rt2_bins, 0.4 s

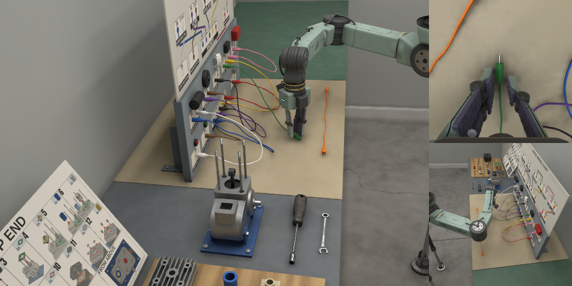R 635 144 27, 0 0 -100, 75 66 0, 20. Base. Camera 513 1501 812, 24 -82 -52, -97 -23 -8

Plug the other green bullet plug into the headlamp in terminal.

0 128 127 124 128 128 128 213 128 128 128
